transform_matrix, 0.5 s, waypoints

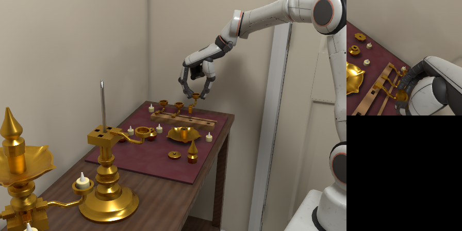R 661 -236 850, 0 0 -100, 96 27 0, 25, tips 21 43 176, 34 90 178, 9 90 178, -14 60 80, -31 59 73. Base. Camera -2 868 1345, 52 -75 -42, -82 -58 2
matrix: -0.266 0.964 0.004 0.661 0.964 0.266 -0.001 -0.236 -0.002 0.004 -1.000 0.850; gripper: 0.025; thumb: 0.021 0.043 0.176; index: 0.034 0.090 0.178; middle: 0.009 0.090 0.178; ring: -0.014 0.060 0.080; little: -0.031 0.059 0.073
base: 0.000 0.000 0.000

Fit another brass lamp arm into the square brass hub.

matrix: -0.262 0.965 0.029 0.637 0.965 0.262 0.001 -0.056 -0.006 0.028 -1.000 0.914; gripper: 0.011; thumb: 0.024 0.074 0.166; index: 0.032 0.075 0.173; middle: 0.008 0.076 0.172; little: -0.031 0.059 0.072
